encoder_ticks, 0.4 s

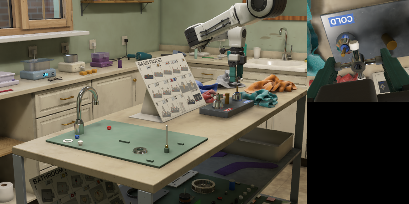R joints 27 67 86 85 -67 -91 88, 475 -486 154, -1 0 -100, 32 95 0, 71. Torso joints 585. Base. Camera 272 1689 529, 27 -94 -23, -96 -28 0
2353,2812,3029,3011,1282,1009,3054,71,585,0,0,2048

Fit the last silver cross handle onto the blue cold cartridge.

2391,2801,3026,2956,1297,1034,3080,65,585,0,0,2048
